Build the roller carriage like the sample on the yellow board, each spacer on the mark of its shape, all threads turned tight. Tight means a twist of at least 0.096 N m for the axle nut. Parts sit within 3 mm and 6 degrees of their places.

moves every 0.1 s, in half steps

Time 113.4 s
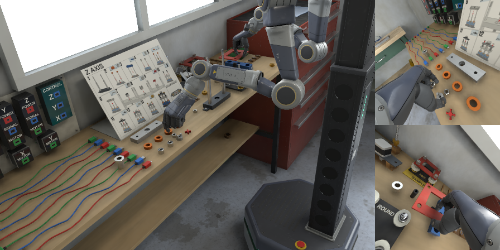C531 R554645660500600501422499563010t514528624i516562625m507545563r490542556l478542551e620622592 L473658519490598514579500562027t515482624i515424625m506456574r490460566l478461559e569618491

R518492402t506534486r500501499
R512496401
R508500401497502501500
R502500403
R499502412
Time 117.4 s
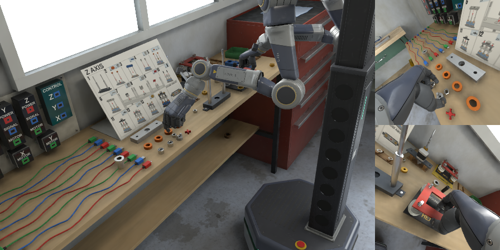C531 R556655623498600502424497565010t516528624i516562625m507545563r490543556l478542551e655615608 L473658519489598514579500562027t515482624i515424625m506456574r490460566l478461559e569618492

hold
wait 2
R501498498500500500500t502518495i502482494
Rt499500500i500499500
R501500498498500499500t500499500i500501500
R503498499t501498500i501502500
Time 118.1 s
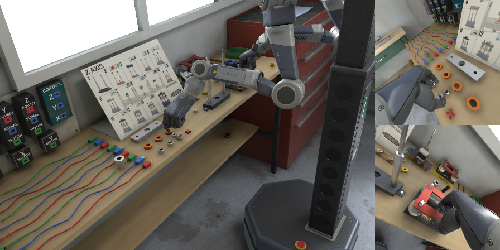C531 R556655623498600502424498565013t515526624i516564626m507545563r490543556l478542551e655615608 L473658519489598514579500562027t515482624i515424625m506456574r490460566l478461559e569618492

R503478499t501497500i500503500
R504460502501500498500t500493500i500508500m500499503r500499502l500499501
R504462513499504497500t499495500i499507499m500499507r501497503l500500503
R506474523498510499500t499498500m500498507r500498506l500499503
R506486528498510499500m500499507r500499504l501498506
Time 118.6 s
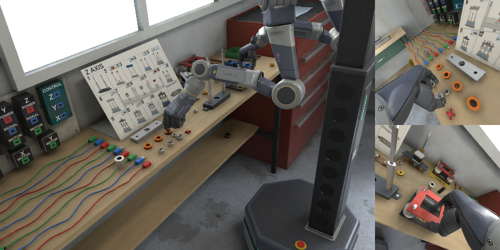C531 R556648626499600501426499568022t515521624i515572625m507543568r490540559l478541553e652616606 L473658519489598514579500562027t515482624i515424625m506456574r490460566l478461559e569618491

R505492525498510499500m500500505
R504496513r500500502l500500503
Rr500500502l500500502
R502500501m500500501r500500502
Rr500500502
Rr500500502
